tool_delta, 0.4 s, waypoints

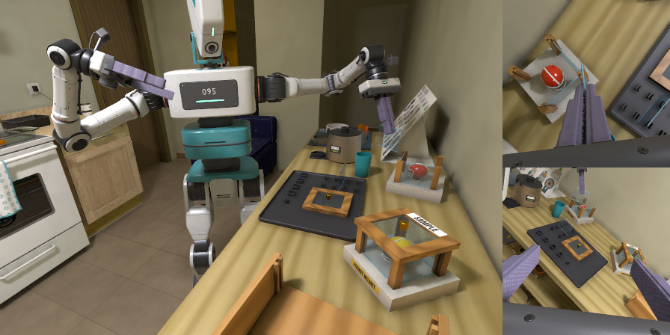R -238 74 742, 92 39 2, 16 -33 -93, 128. L 437 251 838, 14 88 -45, -95 -1 -32, 2. Base. Camera 446, -2 39 92, 100 6 0

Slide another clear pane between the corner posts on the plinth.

R500500500 L521409519525501454498 B500500500
